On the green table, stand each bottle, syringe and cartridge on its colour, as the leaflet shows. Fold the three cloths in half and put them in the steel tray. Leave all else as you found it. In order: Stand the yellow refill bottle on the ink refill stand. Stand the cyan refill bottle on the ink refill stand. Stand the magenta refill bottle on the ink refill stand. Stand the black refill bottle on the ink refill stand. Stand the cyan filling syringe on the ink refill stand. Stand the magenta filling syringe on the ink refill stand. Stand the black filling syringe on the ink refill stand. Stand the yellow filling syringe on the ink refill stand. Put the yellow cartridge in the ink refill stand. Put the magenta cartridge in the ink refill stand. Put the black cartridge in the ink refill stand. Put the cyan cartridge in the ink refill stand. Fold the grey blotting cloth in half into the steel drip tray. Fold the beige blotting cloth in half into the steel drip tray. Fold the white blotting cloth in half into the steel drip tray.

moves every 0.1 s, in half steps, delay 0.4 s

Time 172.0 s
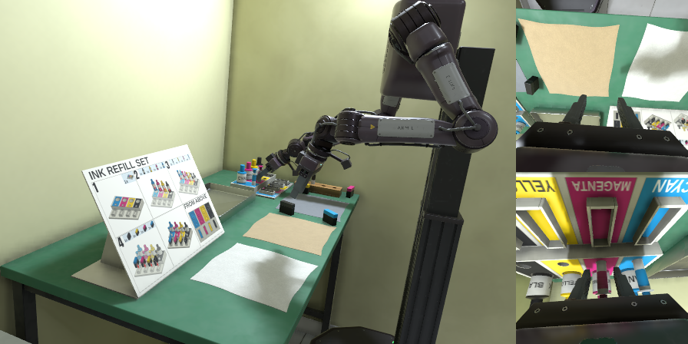C514 R510614667432571520472500404040e627538635 L537587527468594513461500408055e633525482

R531468490
R533466490
R531468490
R523474493
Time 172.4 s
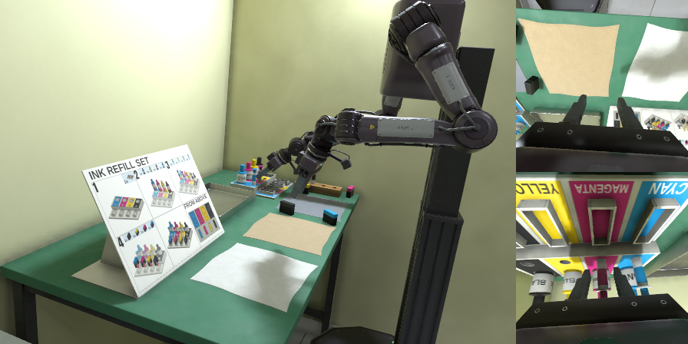C514 R512611666432571520472500404040e632539635 L537587527468594513461500408055e633525482

R516484496
R508492499
R504496500
hold
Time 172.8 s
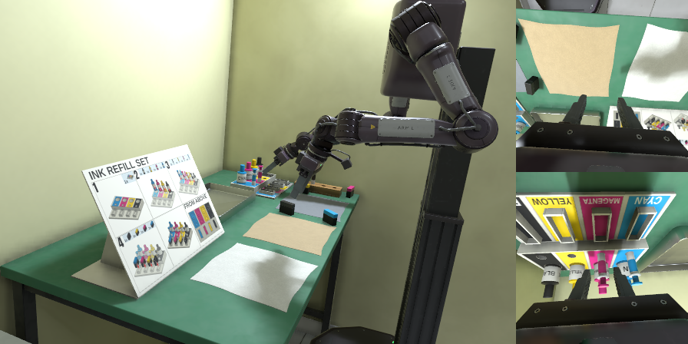C514 R519604664432571520472500404040e640539634 L537587527468594513461500408055e633525482

hold
R514498496500502500500
R528498495500504500500
R549496490500508500500
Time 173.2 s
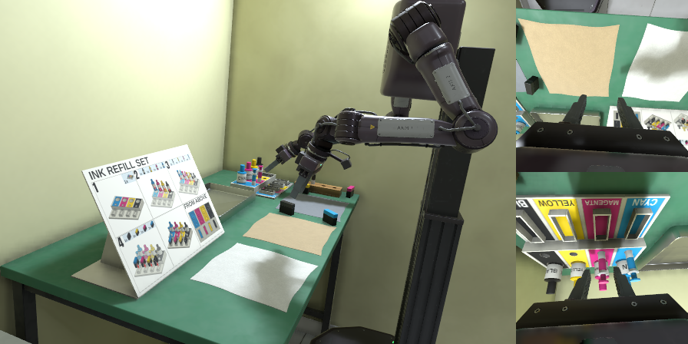C514 R520603664432571520472500404040e642539634 L537587527468594513461500408055e633525482

R567494488500510500500
R577492485500512500500
R581492486502514502500
R583494484502514502500
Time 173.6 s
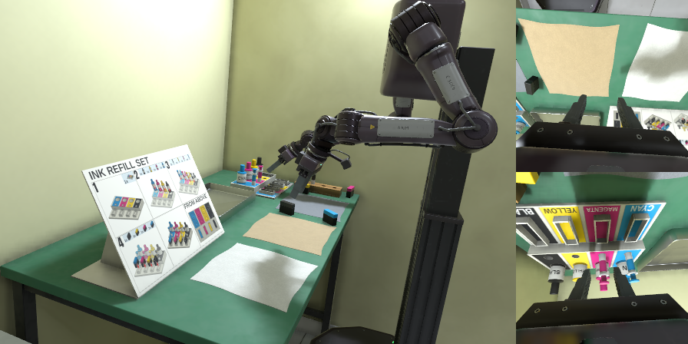C514 R525603663433571522468500405040e647538632 L537587527468594513461500408055e633525482

R583494484500514500500
R583494484500514500500e566472480
R585494486500514500500
R585494486500514500500
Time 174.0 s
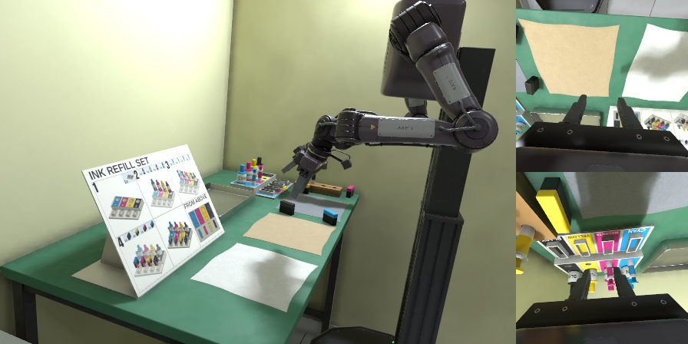C514 R543601660435571529459500409040e663535627 L538587527468594513461500408055e633525482

R583494486500514500500
R575494491500512500500
R568498500502510500500
R553502520502508500500
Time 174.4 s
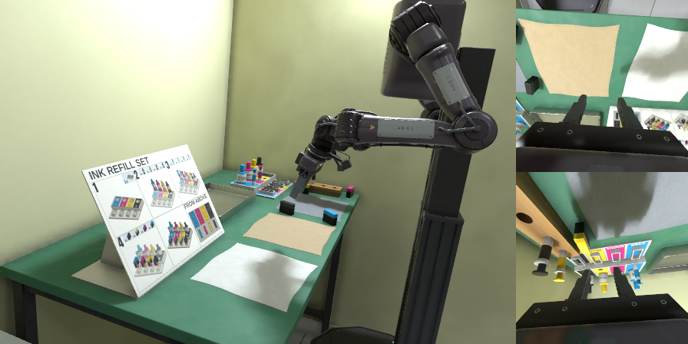C514 R562600656439571535450500414040e677527621 L537587527468594513461500408055e633525482

R535506540
R525510553
R519512556
R508514551
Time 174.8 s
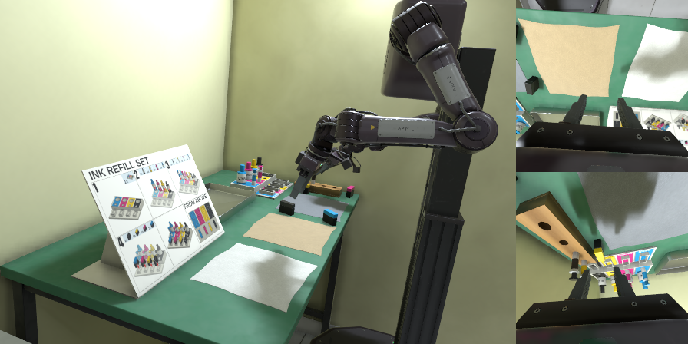C514 R576600657442571541443501418040e686520618 L538587527468594514461500408055e633525482

R499518542
R490522529
R483524522
R478526517
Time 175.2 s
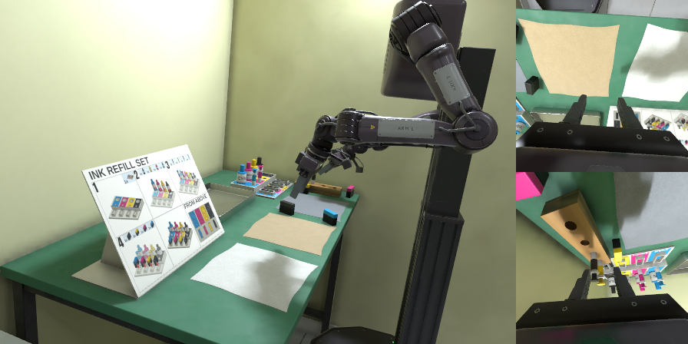C514 R580602668442571541443501418040e687519624 L538586527468594513461500408055e633525482

R478528515
R480528515
R482524514
R485518510
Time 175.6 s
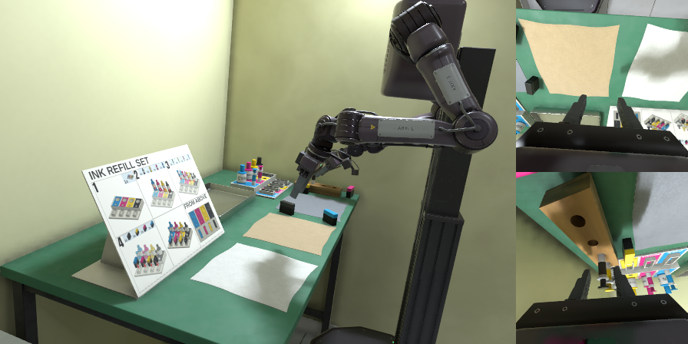C514 R577608674442571541443501418040e682523627 L537587527468594513461500408055e633525482

R491510505
hold
R502500500
hold
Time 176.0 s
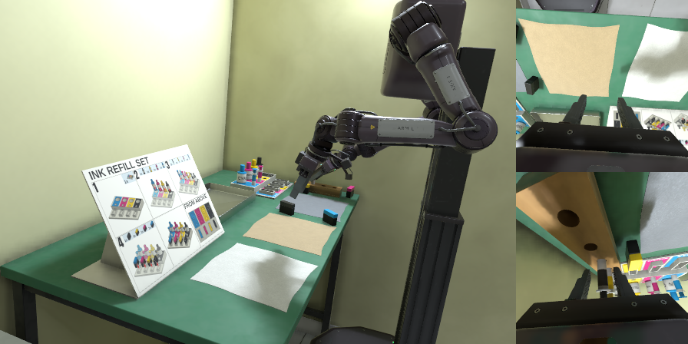C514 R572613677442571541443501418040e676527628 L537587527468594513461500408055e633525482

hold
R502498500500500500495
hold
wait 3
R500500500500500500495
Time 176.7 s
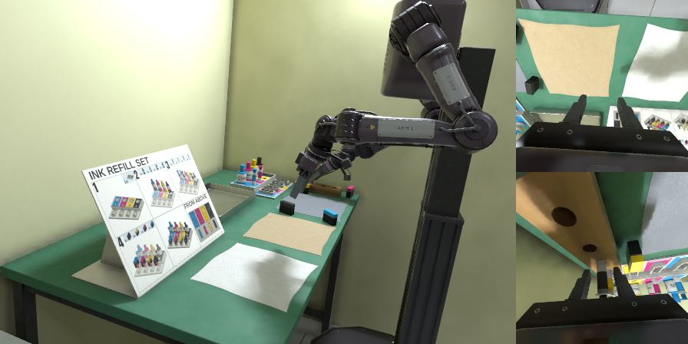C514 R572614678442571541443501418040e676528629 L537587527468594513461500408055e633525482

hold
R502500498500500500495
hold
R502498500500500502495
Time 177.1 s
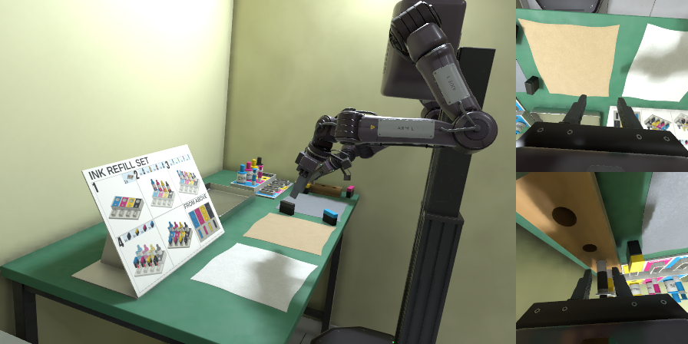C514 R572614678442571541443501418030e676528629 L537587527468594513461500408055e633525482

hold
R502500500500500500495
hold
R502500498500500500495
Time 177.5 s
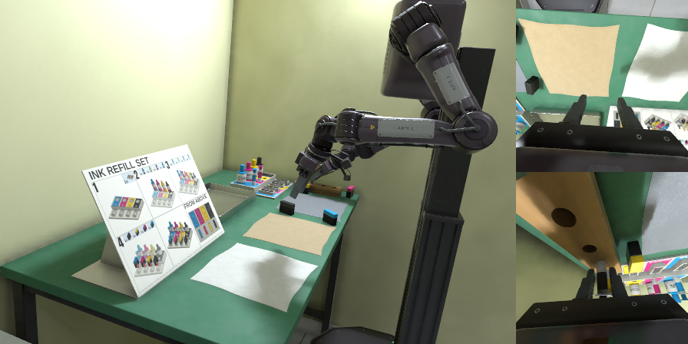C514 R572614678442571541443500418020e676528629 L537587527468594513461500408055e633525482

hold
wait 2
R500500500
hold
hold
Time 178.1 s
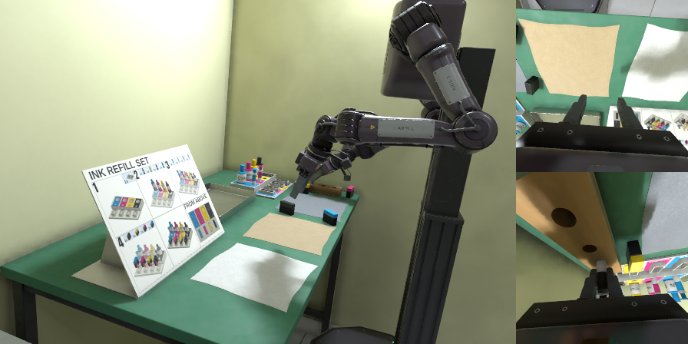C514 R572614678442570541443500418016e676528629 L537587527468594513461500408055e633525482

R502492500
R502484500
R500474500
R500464498
R499458494500502500500
R496458486
R490464467500504500500
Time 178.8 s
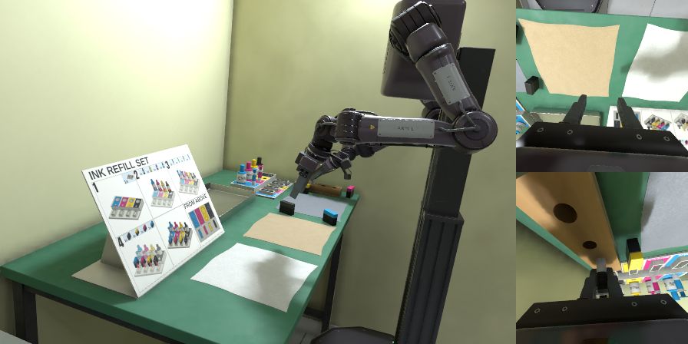C514 R572611678442571541443500418016e677527629 L537587527468594513461500408055e633525482

R482470448500508500500
R471474445500512500500
R460478455500512500500
R445486483500512500500
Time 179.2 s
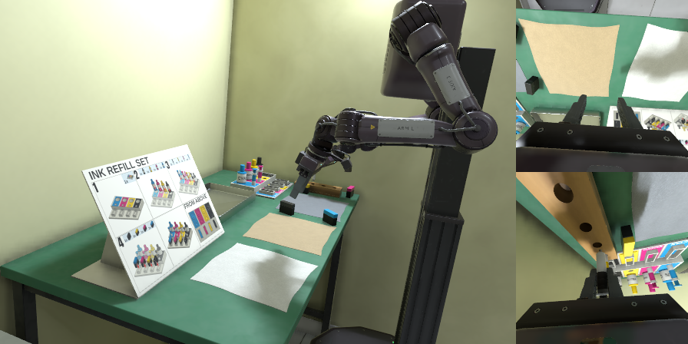C514 R571602674443571541441500419016e680525626 L538586527468594513461500408055e633525482

R433492510500514500500
R425494527500516500500e418540504
R424496534500516500500e411536511
R426498539500514500500
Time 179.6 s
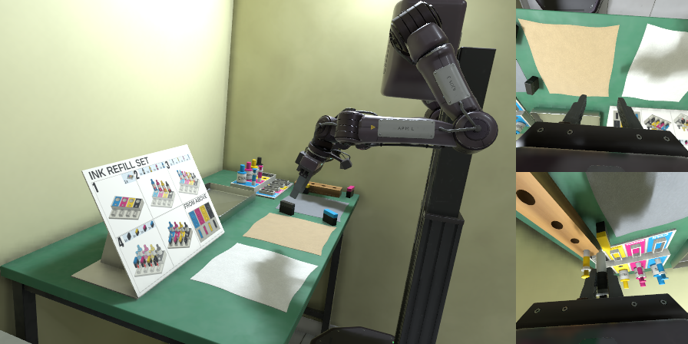C514 R562598665447571546434500425016e672530619 L538587526468594514461500408055e633525482

R433500545500510500500
R442504553500506500500
R450506565
R452510568
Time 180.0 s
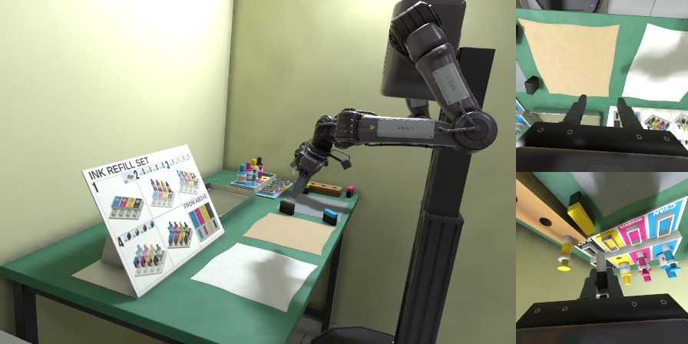C514 R544597672453571552426500433016e653538621 L537587527468594513461500408055e633525482

R454512570
R457512564
R464512555
R476516537
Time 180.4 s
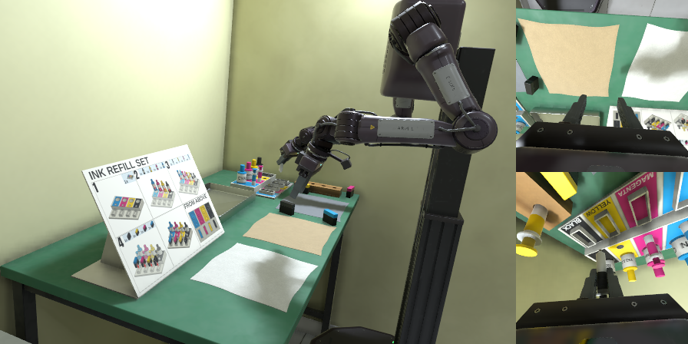C514 R532599686454571554424500435016e638540626 L537587527468594513461500408055e633525482

R490518519
R499518506
R502518500
R502516498
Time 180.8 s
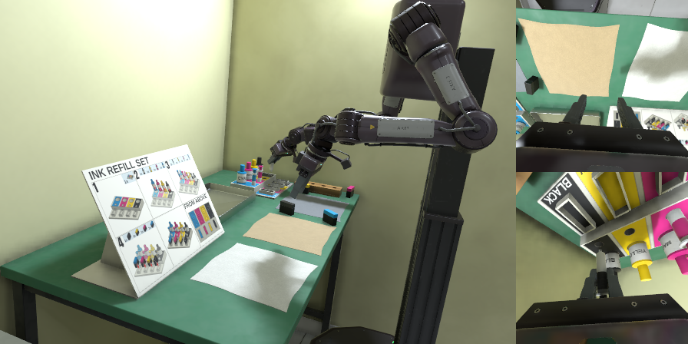C514 R523603698454571553424500435016e627539632 L537587527468594513461500408055e633525482

R500512498
R500508500
R502506500
hold
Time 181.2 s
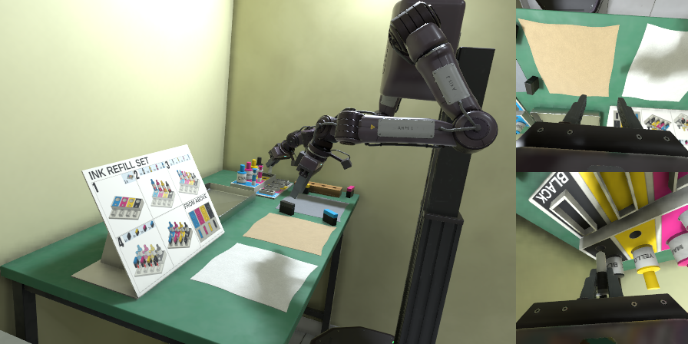C514 R523607699454571554424500435016e625539633 L537586527468594513461500408055e633525482

hold
hold
R504500498
R504502498
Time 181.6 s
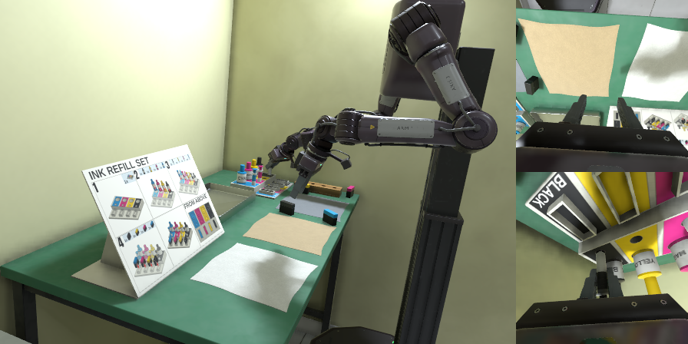C514 R523609699454571553424500435016e624539633 L537587527468594513461500408055e633525482

R502504498
R502504500
R502506500
R502510500
R502512500
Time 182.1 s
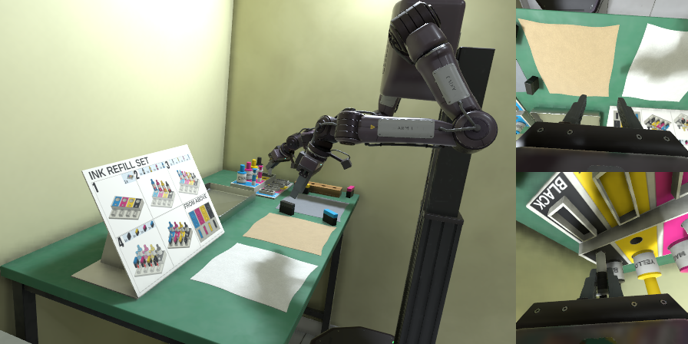C514 R523609699454571553424500435016e624539633 L537587527468594513461500408055e633525482

R502512500
R502510500
R502506500
hold
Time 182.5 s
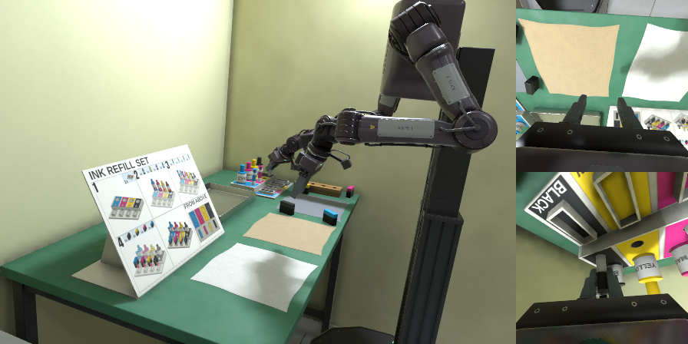C514 R523612699454571553424500435016e623538633 L537587527468594513461500408055e633525482

hold
hold
R502498498500500500524
hold
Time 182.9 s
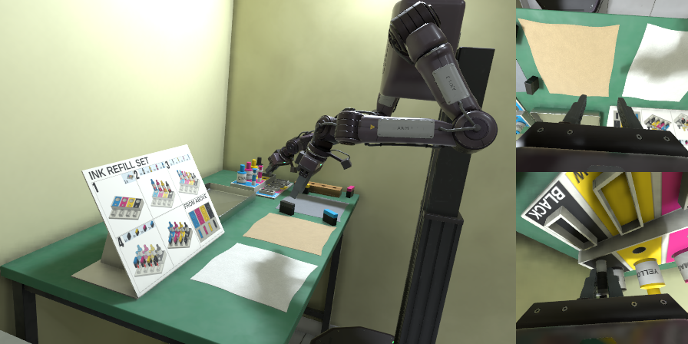C514 R523614699454571553424500435016e622538633 L537587527468594513461500408055e633525482

R502500500
hold
R502498500
hold
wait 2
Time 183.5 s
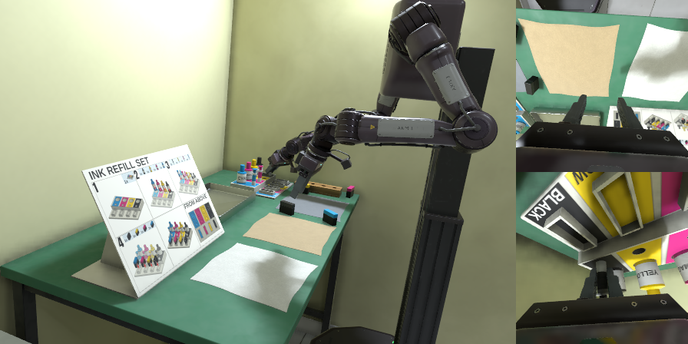C514 R523614699454571553424500435026e622538633 L537587527468594513461500408055e633525482

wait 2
R505492495
R511484489
R518476482
R521468477
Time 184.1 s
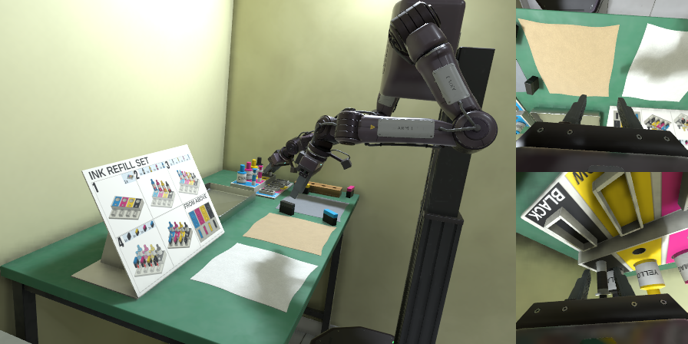C514 R523614699454571553424500435040e622538633 L537587527468594513461500408055e633525482

R523466475
R521468475
R516474482
R511482489
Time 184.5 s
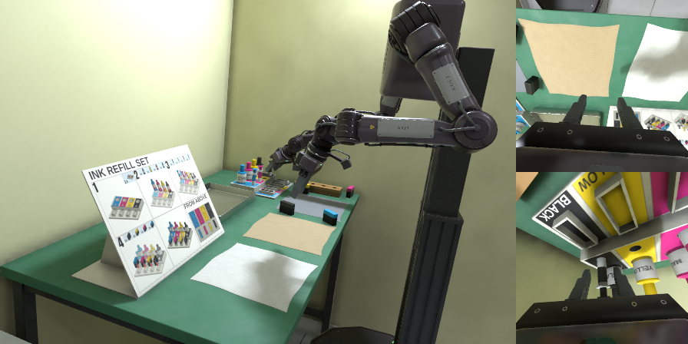C514 R526609695454571553424500435040e628539631 L537587527468594513461500408055e633525482

R507492493
hold
hold
hold
